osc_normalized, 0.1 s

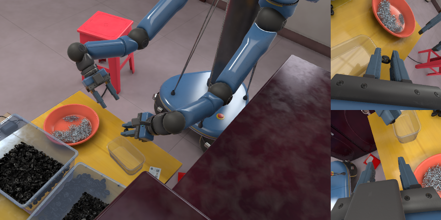R 694 -63 657, -3 77 -63, 98 -9 -15, 50. L 736 78 638, 29 -74 -61, -73 -59 36, 22. Camera 1203 610 1522, -54 -42 -73, -68 73 9

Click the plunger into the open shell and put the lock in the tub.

[0.000, 0.000, 0.000, 0.000, 0.000, 0.000, -0.07, 0.020, 0.030, -0.018, 0.072, 0.038, 0.058, 0.67]
